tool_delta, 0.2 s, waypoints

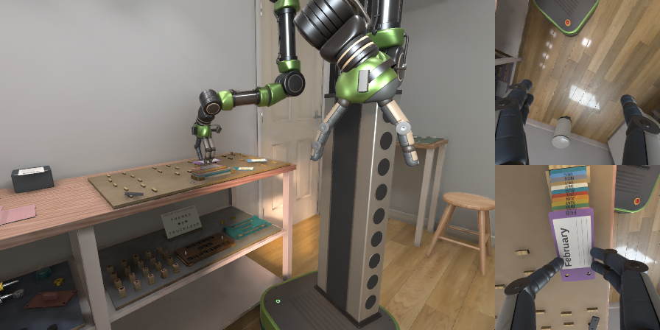R -185 199 1026, 0 100 0, 65 0 -76, 39, tips 0 -29 146, 12 27 147, -12 27 147. L 191 82 423, 0 100 0, 87 0 -48, 126, tips 0 75 145, 12 -74 147, -12 -74 147. Base. Camera 295, -1 22 98, 100 3 0

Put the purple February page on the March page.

R498499502500501500485t500504500i500497499m500496500 L501499500500500498500 B500500500
